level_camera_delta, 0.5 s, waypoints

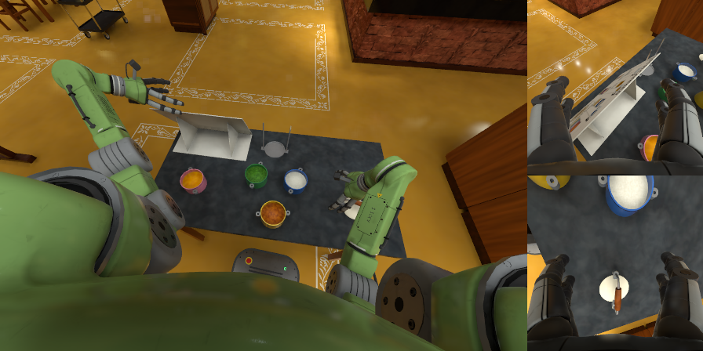R 295 631 278, -13 96 24, 29 -19 94, 126, tips 18 -74 147, 18 74 147, -18 74 147, -18 -74 147. L -350 446 591, 69 57 45, 55 0 -84, 126, tips 18 74 147, 18 -74 147, -18 -74 147, -18 74 147. Base. Camera 1603, 0 88 48, 100 0 0

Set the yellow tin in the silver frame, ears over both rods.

R501500500 L501500500500500500500i500500500m500500500r500500500 B527386664
